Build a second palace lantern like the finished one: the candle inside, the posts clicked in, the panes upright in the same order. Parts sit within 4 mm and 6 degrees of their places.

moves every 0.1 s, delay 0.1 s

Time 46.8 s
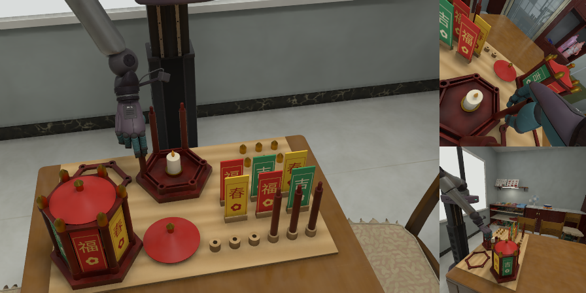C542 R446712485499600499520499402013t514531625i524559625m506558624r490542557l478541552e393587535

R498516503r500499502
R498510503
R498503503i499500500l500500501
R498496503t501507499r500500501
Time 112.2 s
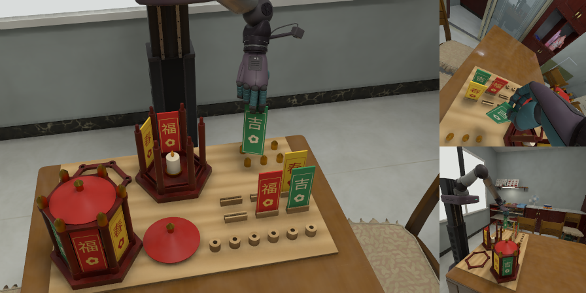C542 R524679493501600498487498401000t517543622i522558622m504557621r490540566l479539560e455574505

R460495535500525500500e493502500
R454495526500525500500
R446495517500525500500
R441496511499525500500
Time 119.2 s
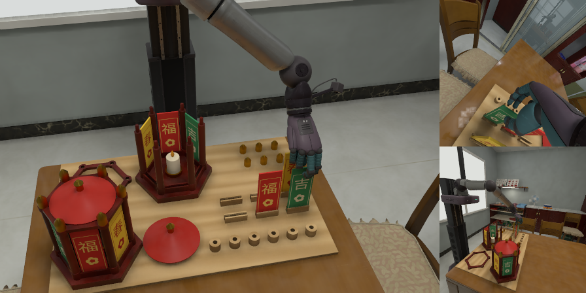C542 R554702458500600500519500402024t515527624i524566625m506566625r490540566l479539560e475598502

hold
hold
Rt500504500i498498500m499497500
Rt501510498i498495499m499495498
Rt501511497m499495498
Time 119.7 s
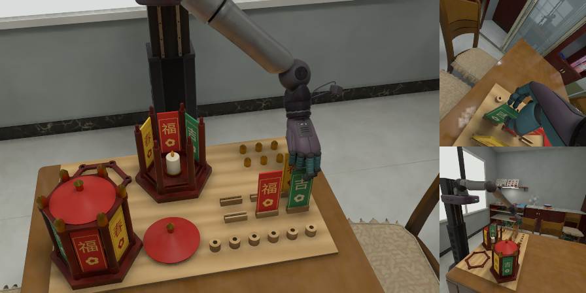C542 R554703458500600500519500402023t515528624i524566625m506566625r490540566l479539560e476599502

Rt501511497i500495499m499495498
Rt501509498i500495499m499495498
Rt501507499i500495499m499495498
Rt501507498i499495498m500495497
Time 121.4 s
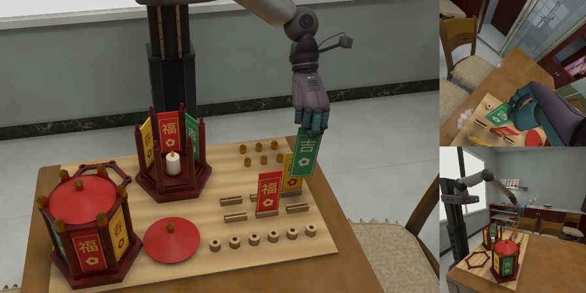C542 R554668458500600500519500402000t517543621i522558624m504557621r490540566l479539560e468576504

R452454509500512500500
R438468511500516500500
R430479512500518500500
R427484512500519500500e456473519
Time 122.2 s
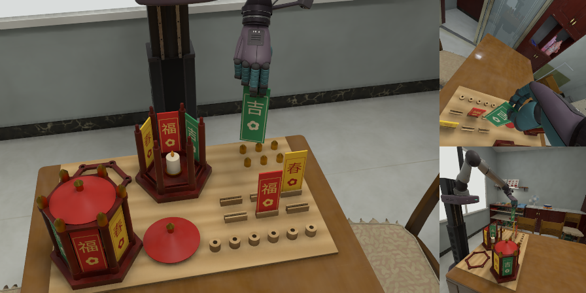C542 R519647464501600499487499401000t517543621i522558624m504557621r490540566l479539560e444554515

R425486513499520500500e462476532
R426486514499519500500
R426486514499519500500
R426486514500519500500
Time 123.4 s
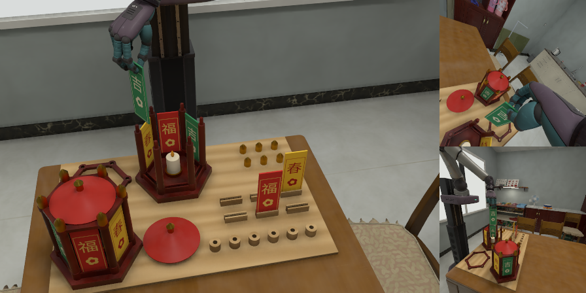C542 R453641474501600497433498426000t517543621i522558624m504557621r490540566l479539560e415538546

R498561501e494541462
R500562502e495544463
R500563502e497547464
R500563502e498549466
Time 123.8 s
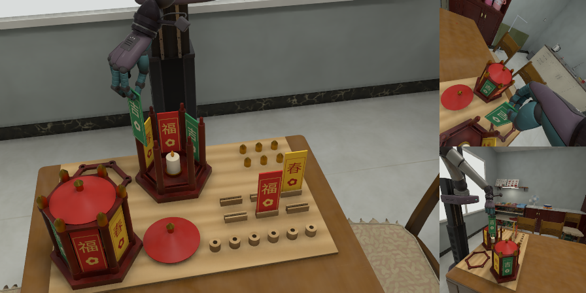C542 R450660474501600497432498427000t517543621i522558624m504557621r490540566l479539560e412550535

R500562502e500552468
R501561502e499551472
R501554501
R500545502
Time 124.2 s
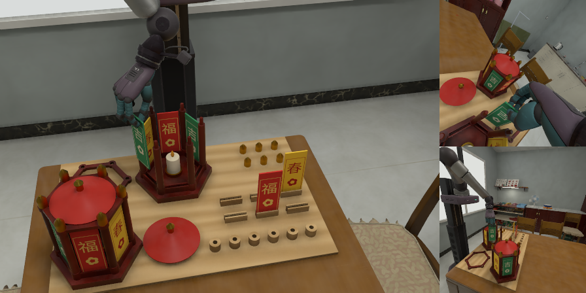C542 R450680474500600497432498427000t517543621i522558624m504557621r490540566l479539560e411566525

R500529501
hold
hold
hold
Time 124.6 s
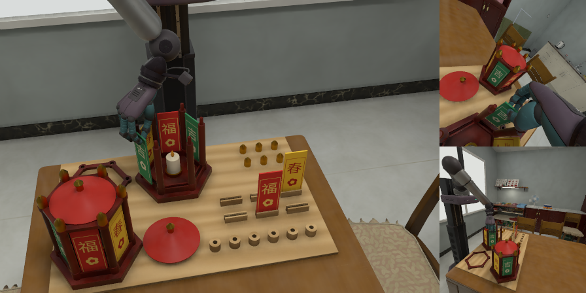C542 R450692474500600497432498427000t517543621i522558624m504557621r490540566l479539560e412575520

hold
hold
hold
R501499501
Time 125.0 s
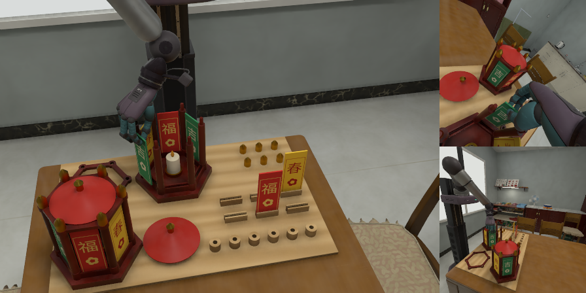C542 R450692474500600497432498427000t517543621i522558624m504557621r490540566l479539560e412575520

hold
hold
R504502504498500501500
R508505506497500501500
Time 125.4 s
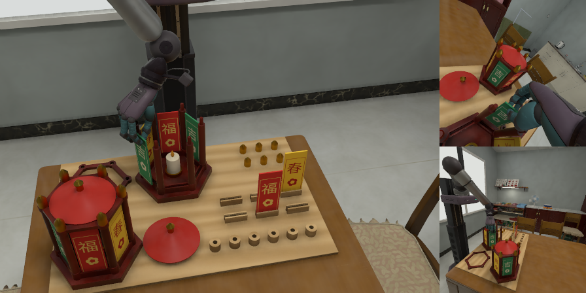C542 R450692474500600497432498427000t517543621i522558624m504557621r490540566l479539560e412575520

R510505508497500501500
R509503508
R507500508
R506500507
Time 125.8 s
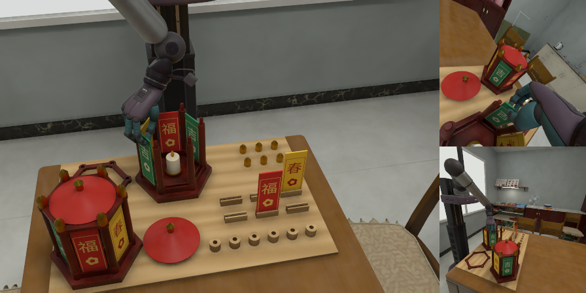C542 R453693476499600494432495427000t517543621i522558624m504557621r490540566l479539560e414578518

hold
hold
R501499502
hold
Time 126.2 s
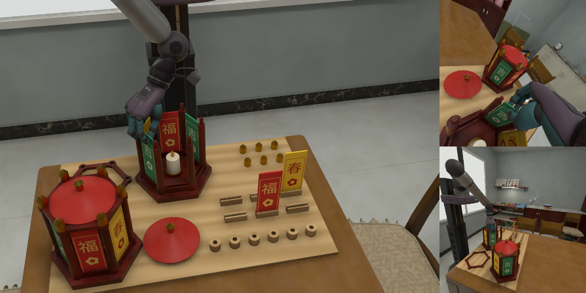C542 R454693477499600494432495427000t517543621i522558624m504557621r490540566l479539560e414578518

hold
hold
R500503501
R499507501
R499513501e499514497
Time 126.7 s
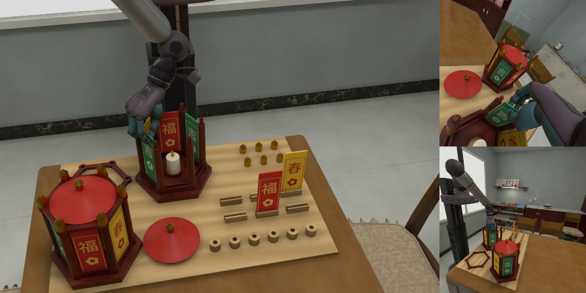C542 R454693477499600494432495427000t517543621i522558624m504557621r490540566l479539560e415578518

R499515501
R499511501
hold
R500502501
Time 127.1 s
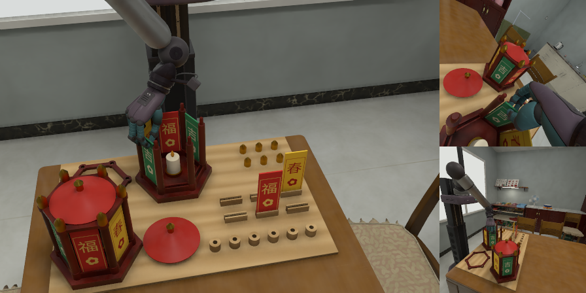C542 R454698477499600494432495427000t517543621i522558624m504557621r490540566l479539560e414582517

hold
hold
hold
Rt501505498i500496499m500497499
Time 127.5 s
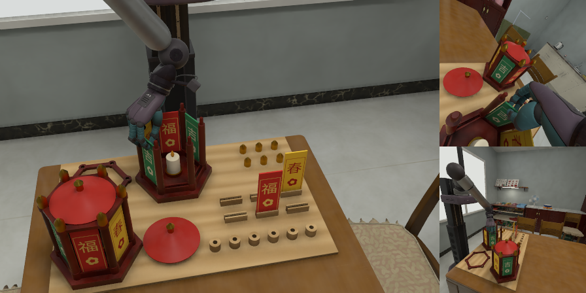C542 R454698477499600494432495427000t517543621i522558624m504557621r490540566l479539560e414583517

Rt500502500i500499500m500499500
R500498501t500499500i500501500m500501500
R500496501t500497500i500503500m500503500
R500487501t500497500i500503500m500504500
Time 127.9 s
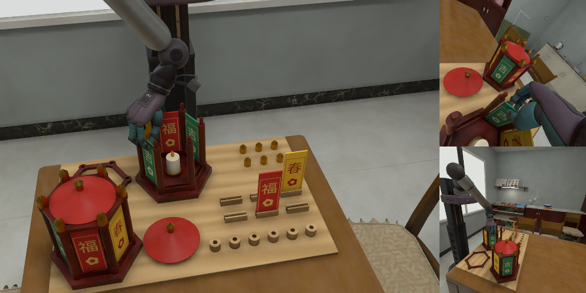C542 R454698477499600494432495427002t517542622i522559624m504558621r490540566l479539560e414583517

R501474501
R502457501t499493501i500502500m501502501e497465513
R506446500500499500500t499491502i501503501m501503503e500456516
R521450495500493500500t499491502i501503501m502504503e508462510
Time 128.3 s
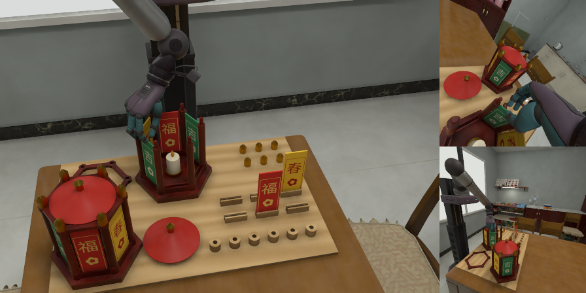C542 R455690477499600494432495427010t516537622i522562624m504561622r490540566l479539560e414577518

R538462490501486500500t499493502i502503501e518474500
R555480484501481501500m501503501e525490488
R564493482502478501500e532502480
R568500480501477500500t500499500i500501500e535510477
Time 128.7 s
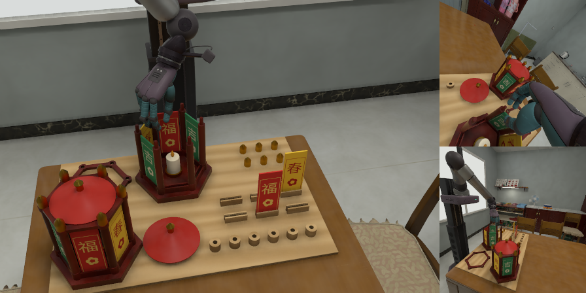C542 R466678474500600495443495418022t515528624i524565625m506565625r490540566l479539560e418567520

R569503481501476500500e535511478
R569504481501476500500e535513479
R569504481501476500500e535512481
R569504480501476500500e536514482
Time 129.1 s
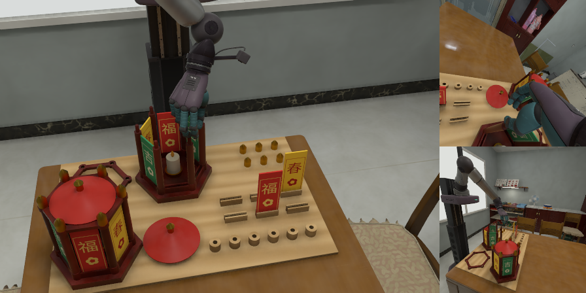C542 R488679467500600497466497406023t515528624i524566625m506566625r490540566l479539560e429570513

R568505480501476500500e538515483
R568504480501476500500e538515485
R568505481501476500500e539517486
R567506481501476500500e538517488
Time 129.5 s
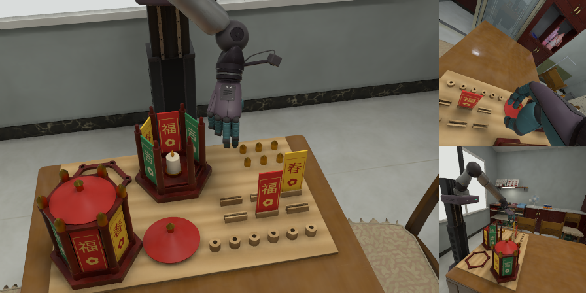C542 R510681461500600499491499400023t515528624i524566625m506566625r490540566l479539560e441574507

R563510482501477500500e538520489
R550520485501482500500e533526490
R535531490500487500500e527531491
R519540495e518534493
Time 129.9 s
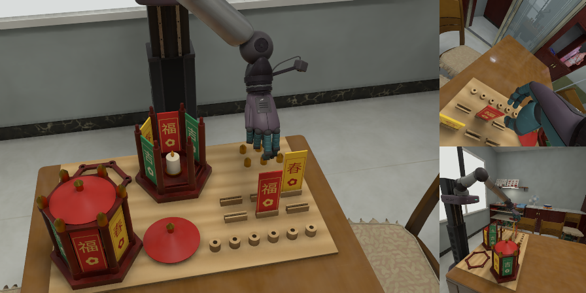C542 R529685455500600500515500401023t515528624i524566625m506566625r490540566l479539560e453580504

R508543498e514536494
R502540500
R499535501
R498524501
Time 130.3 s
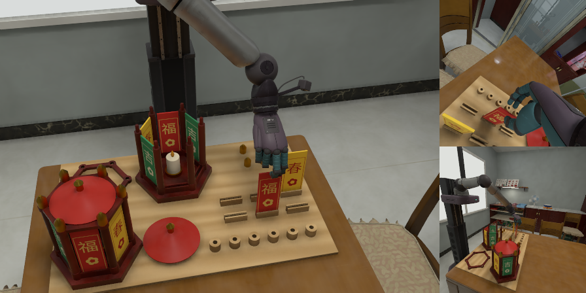C542 R533699454500600500519500402023t515528624i524566625m506566625r490540566l479539560e458591502

hold
hold
hold
hold
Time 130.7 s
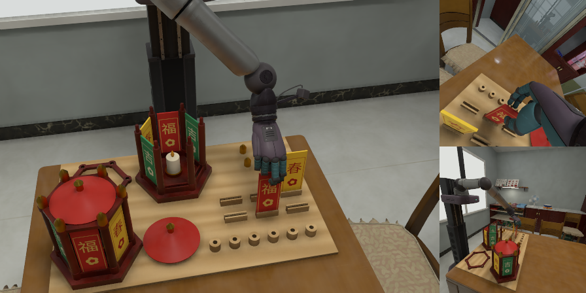C542 R533703454500600500519500402023t515528624i524566625m506566625r490540566l479539560e459595501

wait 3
R498499501
hold
hold
Rt500505500i498498500m499496499
Rt501511497i499495498m499495498
Rt501511497i499495499m499495498
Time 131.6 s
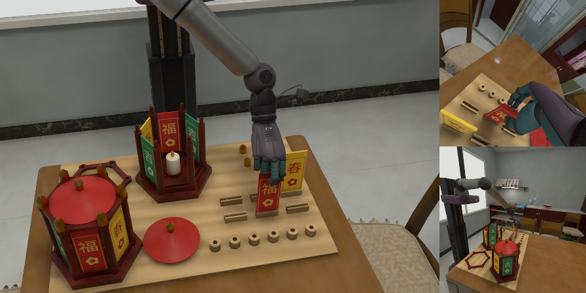C542 R533703454500600500519500402020t515530624i523565625m505564624r490540566l479539560e459595501

Rt501511497i500495499m499495498
Rt501508498i499495498m499495497
Rt501507499i499495499m500495498
Rt501507498i499495498m500495497
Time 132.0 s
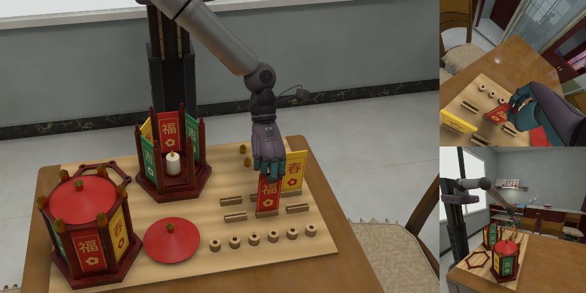C542 R533703454500600500519500402002t517542621i522559623m504559622r490540566l479539560e459595501

Rt501507498i500495498
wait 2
R499486501t501507497
R497474502
R483464505500499500500e479471504
